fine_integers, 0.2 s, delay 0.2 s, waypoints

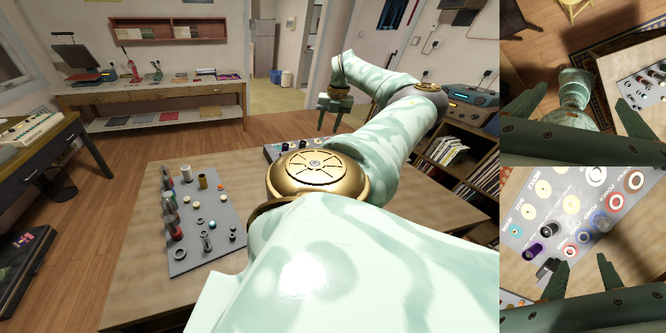R -10 -763 226, 0 -1 -100, -100 4 0, 45. L 409 14 377, 0 0 -100, 0 -100 0, 110. Base. Head -72 39. Camera 74 -73 546, 24 -74 -62, -95 -31 0
-962,-76339,22648,21687,-22650,28,4464,40929,1354,37689,31394,-4,48,11000,0,0,0,-12565,6818

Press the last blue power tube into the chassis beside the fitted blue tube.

7930,-71346,21648,21631,-22828,-7,4464,40859,1362,37663,31424,4,-22,11000,-3,18,-1,-12559,6818
